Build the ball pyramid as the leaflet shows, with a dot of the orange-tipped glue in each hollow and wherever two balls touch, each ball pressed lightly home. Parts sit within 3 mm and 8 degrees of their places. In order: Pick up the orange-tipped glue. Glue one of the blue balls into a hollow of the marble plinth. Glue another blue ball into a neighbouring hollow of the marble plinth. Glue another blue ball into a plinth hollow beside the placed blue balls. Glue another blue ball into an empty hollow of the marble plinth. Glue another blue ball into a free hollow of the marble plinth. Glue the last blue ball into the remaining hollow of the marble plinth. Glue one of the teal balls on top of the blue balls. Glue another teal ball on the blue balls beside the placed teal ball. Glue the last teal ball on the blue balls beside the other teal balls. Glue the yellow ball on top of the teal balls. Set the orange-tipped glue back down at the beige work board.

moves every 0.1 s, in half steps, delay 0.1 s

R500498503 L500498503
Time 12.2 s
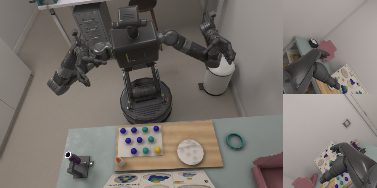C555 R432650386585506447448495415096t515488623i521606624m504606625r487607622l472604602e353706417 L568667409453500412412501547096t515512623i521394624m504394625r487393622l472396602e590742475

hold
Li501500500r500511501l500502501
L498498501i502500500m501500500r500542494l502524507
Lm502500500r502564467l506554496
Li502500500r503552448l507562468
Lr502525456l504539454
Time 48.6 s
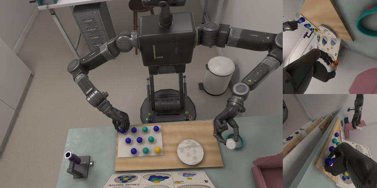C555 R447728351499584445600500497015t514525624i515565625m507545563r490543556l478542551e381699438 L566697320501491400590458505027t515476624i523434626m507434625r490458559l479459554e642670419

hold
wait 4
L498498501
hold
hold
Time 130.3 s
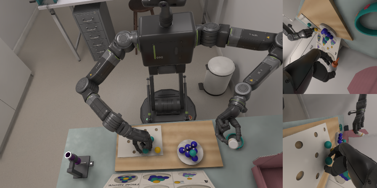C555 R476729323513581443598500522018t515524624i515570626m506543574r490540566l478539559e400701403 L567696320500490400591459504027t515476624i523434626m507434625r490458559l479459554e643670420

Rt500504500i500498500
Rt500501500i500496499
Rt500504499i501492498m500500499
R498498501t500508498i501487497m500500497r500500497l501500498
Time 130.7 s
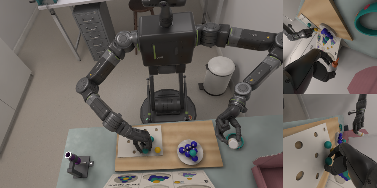C555 R476729323513581443598500522015t515526625i515568626m506543574r490540566l478539559e400701403 L567696320500490400591459504027t515476624i523434626m507434625r490458559l479459554e643670420

Rt501512497i502486496
Rm500500497r500500497l501500497
Rt501513497m500500497r500500497
Rt501512497m500500497l501500498
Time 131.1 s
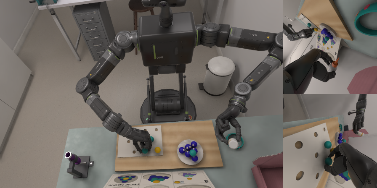C555 R476729323513581443598500522014t515526624i515565625m506543571r490540563l479539557e400701403 L567696320500490400591459504027t515476624i523434626m507434625r490458559l479459554e643670420

Rm500500497r500500497l500500498
hold
R498494501m500500497r500501497l500500498
R498480501
R501458502i501488497m500500497r500501498l500501498
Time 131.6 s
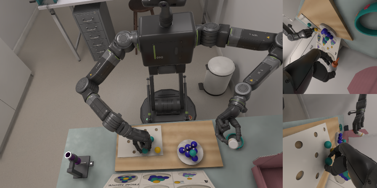C555 R476728323512581443598500522014t515526624i515565625m506543567r490540559l479540554e400701403 L567696320500490400591459504027t515476624i523434626m507434625r490458559l479459554e643670420

R510434503e500468484
R522420503
R556428499499496498500m500501498r500501499l500501499
R590446497499492498500
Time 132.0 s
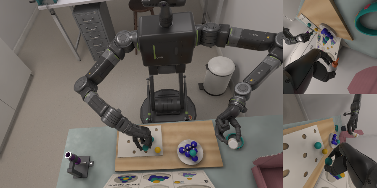C555 R479716323513581443598500522014t515526624i515566626m506543564r490541557l478541552e401696400 L567696320500490400591459504027t515476624i523434626m507434625r490458559l479459554e643670420

R612468495497488500500
R622478495497488500500m500501500r499501499l500501499
R620486496497488500500
R618488498496490498500e581490451
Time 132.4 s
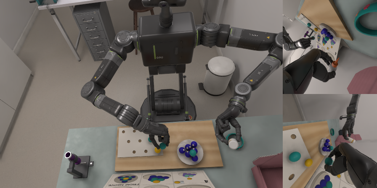C555 R501710322517580443596500529014t515526624i515566626m506545563r490542556l478542551e413694389 L567697319500490400591459504027t515476624i523434626m507434625r490458559l479459554e643670420

R608492498496490498500e576490460
R591500499496490498500
R558514499
R528524500
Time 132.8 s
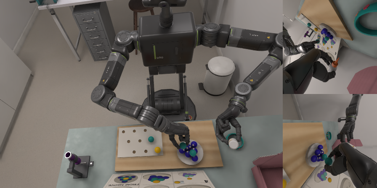C555 R521709321522579443594500535015t515526624i515566626m506545563r490542556l478542551e428692381 L567696320501490400591459504027t515476624i523434626m507434625r490458559l479459554e643670420

R506520501
R501510502
hold
hold
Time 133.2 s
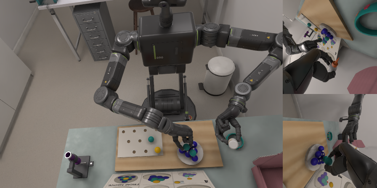C555 R523713321522579442593500536015t515526624i515566626m506545563r490542556l478542551e431694381 L567696320500490400591459504027t515476624i523434626m507434625r490458559l479459554e643670420

hold
hold
R497498502
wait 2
R500510503
R502524503
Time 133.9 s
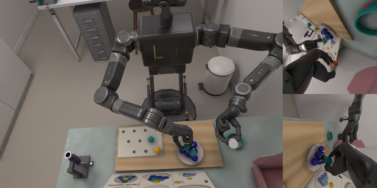C555 R524713321522579442593500536015t515526624i515566626m506545563r490542556l478542551e431694381 L567696320500490400591459504027t515476624i523434626m507434625r490458559l479459554e643670420

R502532503
R500526503
R498518501
R497512502
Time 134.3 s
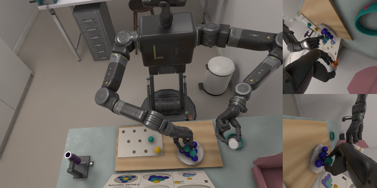C555 R524719321522579442593500536015t515526624i515566626m506545563r490542556l478542551e431697381 L567696320500490400591459504027t515476624i523434626m507434625r490458559l479459554e643670420

R497512502
R497512502
R500508503
hold
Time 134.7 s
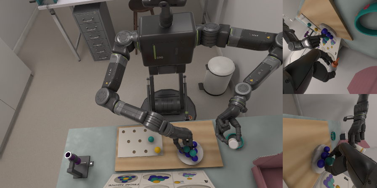C555 R524721321522578442593500536014t514526624i515566626m506545563r490542556l478542551e431699382 L567696320500490400591459504027t515476624i523434626m507434625r490458559l479459554e643670420

R498506501
R494504499
R496504501
hold
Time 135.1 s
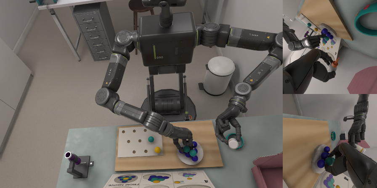C555 R524721321522578442593500536014t514526624i515566626m506545563r490542556l478542551e431699382 L567696320500490400591459504027t515476624i523434626m507434625r490458559l479459554e643670420

R498504501
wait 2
R497500502
R497496502t502509498i501491498r500501500
R497496502t501503499i501497499
Rt500499500i500501500r500499500
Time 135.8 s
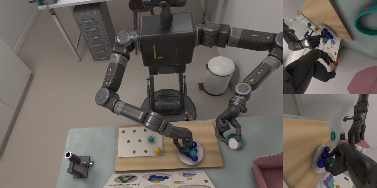C555 R524721321522579442593500536015t514526624i515566626m506545563r490543556l478542551e431699382 L567697320500490400591459504027t515476624i523434626m507434625r490458559l479459554e643670420

Rt500499500i500501500r500499500
Rt500498500i500501500
Rt500498500i500502500
R498496501t500496500i500505500m500499502r500500501l500499501
Rm500499505r500499504l501497503
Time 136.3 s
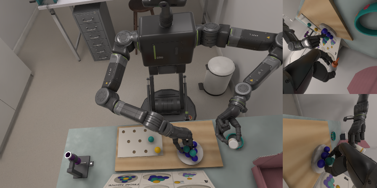C555 R524721321522579442593500536019t514524624i515569626m506545563r490542556l478542551e431699382 L567696320500490400591459504027t515476624i523434626m507434625r490458559l479459554e643670420

Rt501498500i500503500m500498507r500499507l501497504
Rm500499507l501499505
R500494503t501498500i500502499m500500506r500500504l501500503
R498478504m500500502r500499503l500500502
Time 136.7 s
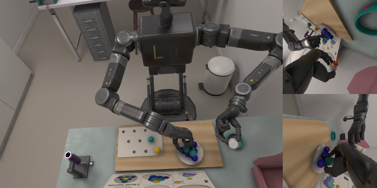C555 R524721321522579442593500536022t515521624i515573626m506543571r490541562l478539556e431699382 L567696320500490400591459504027t515476624i523434626m507434625r490458559l479459554e643670420

R494458505i500501500m500500502r500500502l500500502
R472446512500506500500m500500502r500500502
R443452522503512500500r500500502
R412476534504520502500l501500502e420486531
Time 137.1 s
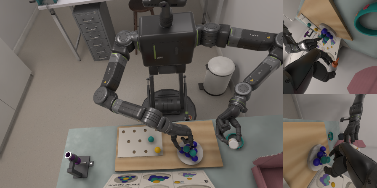C555 R521714322521579442594500534025t515519624i515575625m506543574r490540565l478539558e430696382 L567696320500490400591459504027t515476624i523434626m507434625r490458559l479459554e643670420

R391502543506524501500e403496549
R382518548506526501500
R383520549506526501500
R394520544504526502500
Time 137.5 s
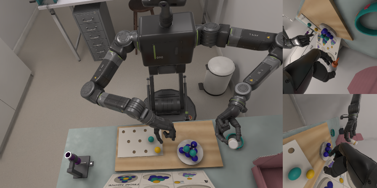C555 R500714330511581442598500518025t515519624i515575626m506543574r490540566l479539560e412695390 L567696320500490400591459504027t515476624i523434626m507434625r490458559l479459554e643670420

R412520537504524502500
R437524527503516500500
R461530516
R482522507
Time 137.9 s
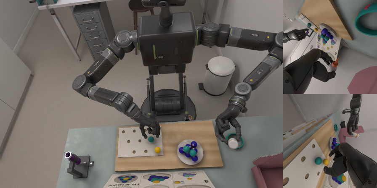C555 R484719337503582443600500504025t515519624i515574626m506543574r490540566l479539560e398696403 L567696320500490400591459504027t515476624i523434626m507434625r490458559l479459554e643670420

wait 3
R500498503
hold
R500500503
hold
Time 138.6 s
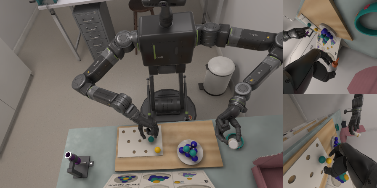C555 R483721337503582443600500504025t515519624i515574626m506543574r490540566l479539560e396697405 L567696320500490400591459504027t515476624i523434626m507434625r490458559l479459554e643670420

hold
hold
R501512502
R501528502
R500534503
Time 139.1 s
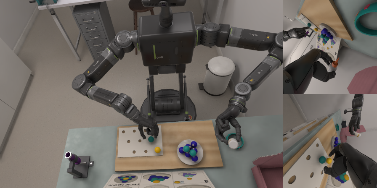C555 R483722337503582443600500504025t515519624i515574626m506543574r490540566l479539560e396697405 L567696320500490400591459504027t515476624i523434626m507434625r490458559l479459554e643670420

R500528503500500500500
R498518501
R498510501
hold
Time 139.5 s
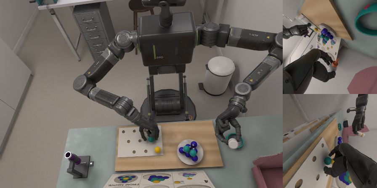C555 R483728337503582443600500504025t515519624i515574626m506543574r490540566l479539560e397700406 L567696320500490400591459504027t515476624i523434626m507434625r490458559l479459554e643670420

hold
R500498503
Rt500504500i500494500
hold
Rt500504500i500494500
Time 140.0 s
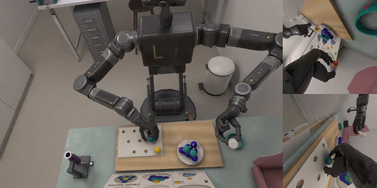C555 R483729337503582443600500504022t515521624i515572626m506543574r490540566l479539560e397700406 L567696320500490400591459504027t515476624i523434626m507434625r490458559l479459554e643670420

Rt500504500i500494500
Ri500494500
Rt500503500i500494499
Rt500501500i500496499
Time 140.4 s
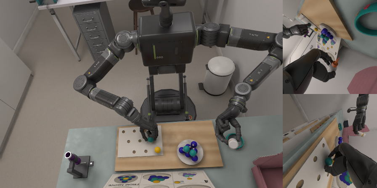C555 R483729337503582443600500505016t515524624i515567626m506543574r490540566l479539560e397700406 L567696320500490400591459504027t515476624i523434626m507434625r490458559l479459554e643670420

Rt500506499i501493498m500500498r500500498l500500499
Rt501510498i502490497m500500497r500500497l500500497
Rt501512497i502489497m500500497
Rt501512497i502489497m500500497r500500497
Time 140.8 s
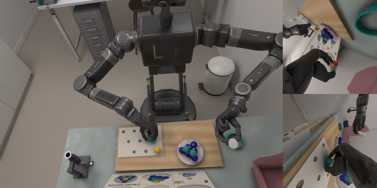C555 R483729337503582443600500505015t515525624i515565625m506543572r490540564l479539558e397700406 L567696320500490400591459504027t515476624i523434626m507434625r490458559l479459554e643670420

Rm500500497r500500497l501501498
Rm500500497l501501498
Rm500500497r500500497l501501498
Rm500500497r500500497l500500498
R498494501
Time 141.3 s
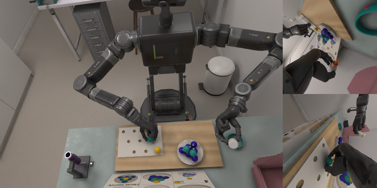C555 R483729337503582443600500505014t515525624i516565625m507543568r490540560l479540555e397700406 L567696320500490400591459504027t515476624i523434626m507434625r490458559l479459554e643670420

R498478501m500500497r500501497l500500498
R501454502
R512428498
R529416495500502500500m500501498r500501499l500501499
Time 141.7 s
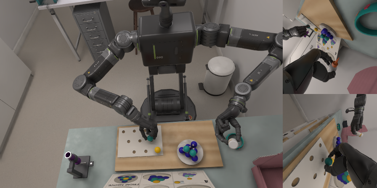C555 R483723337502582443600500504014t515525624i516565625m507544565r490541557l479540552e397698406 L567696320500490400591459504027t515476624i523434626m507434625r490458559l479459554e643670420

R563428486503518500500
R594452476503536500500
R619472469503544500500i501489497m500501499r499501499l500501499
R627482467500544500500e628488413
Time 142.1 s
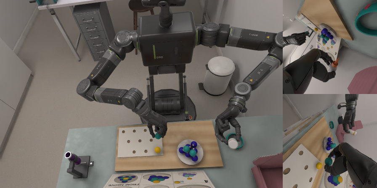C555 R496711333494583445599500490015t515525624i516565625m507545563r490541557l478541552e406694394 L567696320501490400591459504027t515476624i523434626m507434625r490458559l479459554e643670420

R629484469500544500500
R626486469500544500500
R611490473500540500500
R594500476499534498500
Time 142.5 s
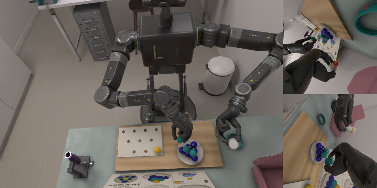C555 R521709327478584450592501461015t515525624i515565625m507545562r490542556l478542551e433691379 L567696320501490400591459504027t515476624i523434626m507434625r490458559l479459554e643670420

R558514487499522498500
R531526493
R509524498
R500512500
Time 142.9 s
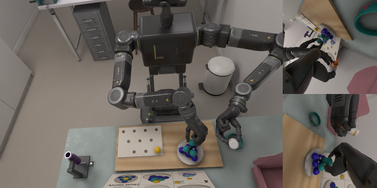C555 R532712324472584453586501450015t515525624i515565625m507545562r490542556l478542551e450691376 L567696320500490400591459504027t515476624i523434626m507434625r490458559l479459554e643670420

hold
R498500501
hold
hold
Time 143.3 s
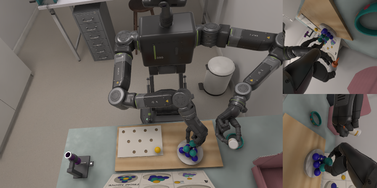C555 R532713324473584453587500450015t515525624i515565625m507545562r490542556l478542551e450692376 L567696320500490400591459504027t515476624i523434626m507434625r490458559l479459554e643670420

R497498502
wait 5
R497496502
hold
hold
hold
R500512500
R503524498
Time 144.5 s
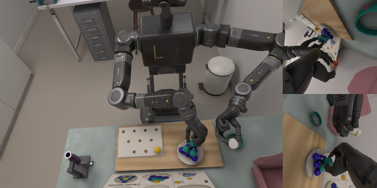C555 R532713324473584453587500450015t515525624i515565625m507545562r490542556l478542551e450692376 L567696320500490400591459504027t515476624i523434626m507434625r490458559l479459554e643670420

R503530500
R501524502
R497518502
R497514502t502512497r500501500
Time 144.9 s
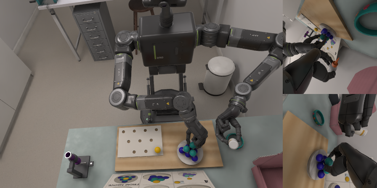C555 R532719324473584453587500450015t515525624i515565625m507545562r490542556l478542551e450695377 L567697320500490400591459504027t515476624i523434626m507434625r490458559l479459554e643670420

R497512502
R500512503
hold
R501506502
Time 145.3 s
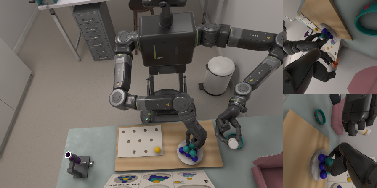C555 R532721324473584453587500450015t515525624i515565625m507545562r490543556l478542551e450696377 L567696320500490400591459504027t515476624i523434626m507434625r490458559l479459554e643670420

R498506501
R495504504
L498498501
R497504502
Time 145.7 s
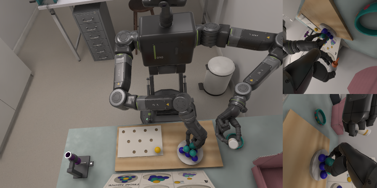C555 R532721324473584453587500450015t515526624i515565625m507545562r490543556l478542551e450696377 L567696320500490400591459504027t515476624i523434626m507434625r490458559l479459554e643670420

R498504501
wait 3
R497500500
R497494500t502508498i501492498
Rt500503500i500497500
